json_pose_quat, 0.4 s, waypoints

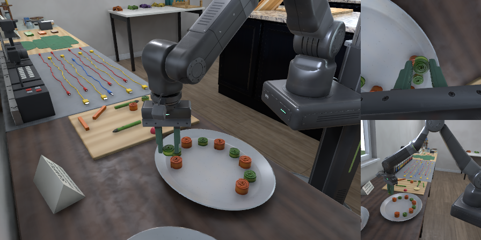R 587 256 84, 0 0 -100, 98 -17 0, 29. Camera 631 793 461, -12 -87 -49, -99 15 -2
{"arm": {"position": [0.587, 0.256, 0.084], "rotation": [0.001, 0.766, 0.643, 0.000], "gripper": 0.029}}

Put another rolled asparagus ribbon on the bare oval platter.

{"arm": {"position": [0.552, 0.288, 0.041], "rotation": [-0.003, 0.768, 0.640, 0.000], "gripper": 0.026}}
